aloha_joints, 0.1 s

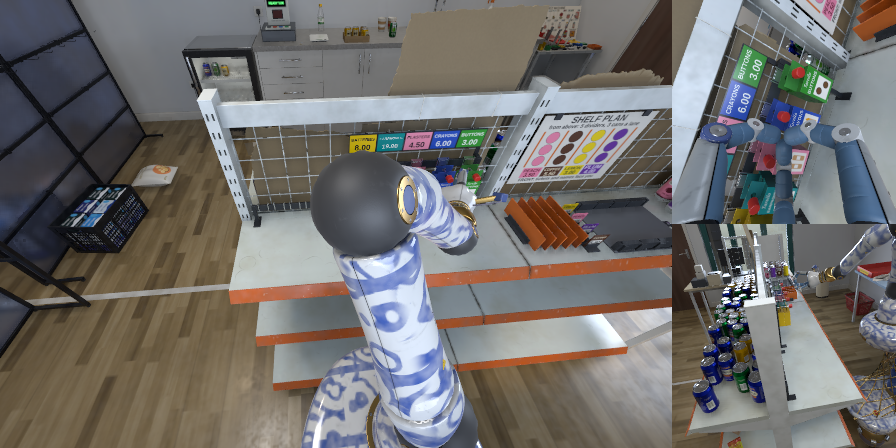R joints -47 29 -81 140 163 44 40, 533 -229 229, 85 -45 -27, -22 15 -96, 4, tips 0 -13 131, 8 4 131, -8 4 131. Torso joints 558. Base. Camera 19 142 682, 68 -8 -73, -11 -99 0
[-0.825, 0.498, -1.421, 2.443, 2.841, 0.776, 0.705, 0.03, 0.000, -0.013, 0.131, 0.008, 0.004, 0.131, -0.008, 0.004, 0.131, 0.558, 0.000, 0.000, 0.000]

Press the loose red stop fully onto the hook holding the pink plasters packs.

[-1.004, 0.752, -1.515, 2.468, 2.866, 0.795, 0.953, 0.06, 0.000, -0.012, 0.132, 0.011, 0.006, 0.133, -0.011, 0.006, 0.133, 0.558, 0.000, 0.000, 0.000]
